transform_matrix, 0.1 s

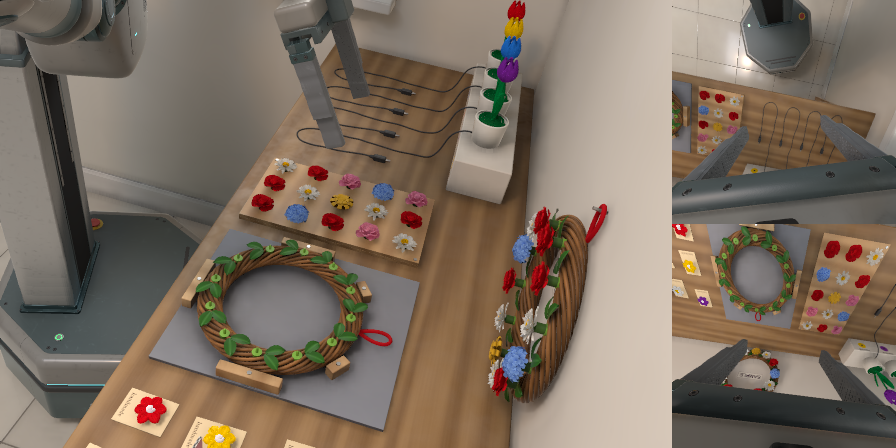R 471 -466 293, 40 -15 -90, 34 94 -1, 128. L 443 -12 312, 0 0 -100, 0 100 0, 128. Camera 346 -1194 728, 14 75 -65, 99 -8 12
right matrix: -0.850 0.341 0.401 0.471 0.305 0.940 -0.153 -0.466 -0.429 -0.008 -0.903 0.293; gripper: 0.128
left matrix: -1.000 -0.001 0.003 0.443 -0.001 1.000 0.000 -0.012 -0.003 0.000 -1.000 0.312; gripper: 0.128

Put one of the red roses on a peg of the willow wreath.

right matrix: -0.734 0.454 0.504 0.494 0.371 0.891 -0.261 -0.477 -0.568 -0.004 -0.823 0.287
left matrix: -1.000 0.000 -0.001 0.442 0.000 1.000 0.001 -0.011 0.001 0.001 -1.000 0.312
